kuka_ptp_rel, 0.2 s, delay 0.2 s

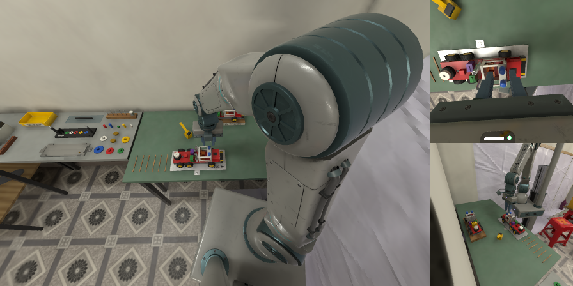R joints -66 15 -20 123 8 43 21, 323 305 132, 0 0 -100, 33 -94 0, 29. Torso joints 457. Base. Camera -9 186 675, 52 14 -84, 28 -96 1

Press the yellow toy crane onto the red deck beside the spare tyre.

PTP_REL {A1 2.44, A2 4.91, A3 3.05, A4 -8.00, A5 0.28, A6 2.99, A7 -9.19}
GRIP(47.8)
